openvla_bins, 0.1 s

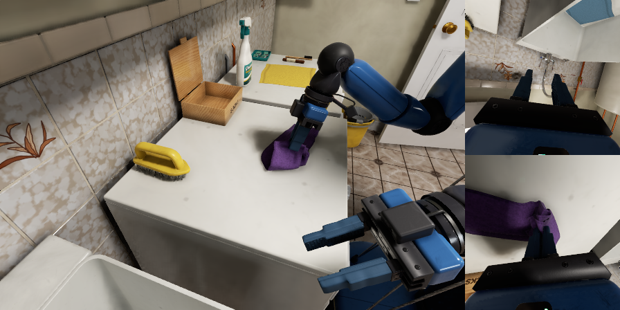R 167 -29 645, -28 82 50, -5 51 -86, 7. L 109 129 290, -91 37 17, 13 67 -73, 40. Base. Camera 1308, 0 -76 -65

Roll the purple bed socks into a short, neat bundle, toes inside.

129 126 138 103 136 141 15 128 128 128 128 128 128 110 128 128 128
